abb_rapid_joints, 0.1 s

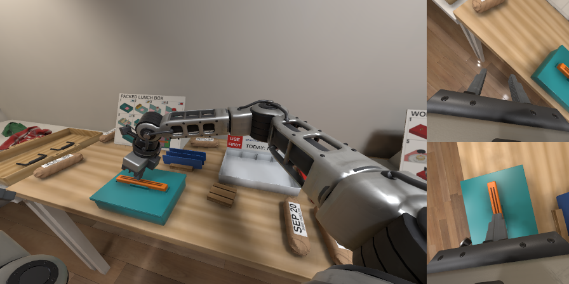R joints 94 27 -95 88 -96 61 21, 550 -34 961, 33 31 -89, 68 -73 0, 0. L joints 60 -18 35 92 -23 -109 133, 587 266 1010, 52 -15 -84, -27 -96 0, 49. Torso joints 390. Base. Camera 116 -49 1289, 73 -47 -49, -54 -84 0
T_ROB_R: MoveAbsJ [93.6,27.2,-94.6,88.4,-96.0,61.5,20.6], vmax, fine, tool0;
T_ROB_R: g_MoveTo 0.0;
T_ROB_L: MoveAbsJ [59.7,-18.0,35.5,91.8,-23.2,-109.0,133.5], vmax, fine, tool0;
T_ROB_L: g_MoveTo 48.7;
Set_torso [390.3];
Set_base [0.0,0.0,0.0];

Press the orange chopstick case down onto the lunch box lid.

T_ROB_R: MoveAbsJ [92.9,27.2,-95.0,88.4,-96.7,60.8,20.8], vmax, fine, tool0;
Set_base [0.1,0.1,0.0];
